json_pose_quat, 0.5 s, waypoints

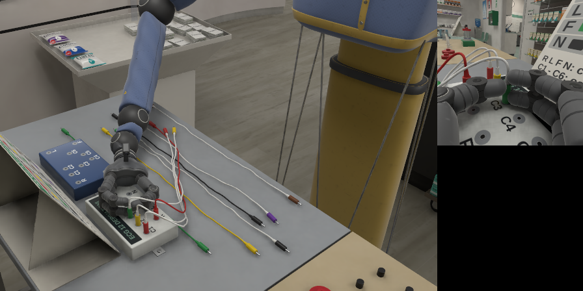R 828 -139 70, 61 79 -4, 79 -61 1, 0, tips 0 -16 160, 15 5 161, -15 8 161. Base. Camera 1382 606 836, -64 -55 -54, -67 75 3
{"arm": {"position": [0.828, -0.139, 0.070], "rotation": [0.303, -0.646, -0.320, -0.623], "gripper": 0.000, "thumb": [0.000, -0.016, 0.160], "index": [0.015, 0.005, 0.161], "middle": [-0.015, 0.008, 0.161]}, "base": [0.000, 0.000, 0.000]}

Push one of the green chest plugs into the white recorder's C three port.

{"arm": {"position": [0.827, -0.140, 0.067], "rotation": [0.307, -0.646, -0.316, -0.623], "gripper": 0.018, "thumb": [0.000, -0.022, 0.158], "index": [0.015, 0.020, 0.159], "middle": [-0.015, 0.021, 0.159]}, "base": [0.000, 0.001, 0.000]}
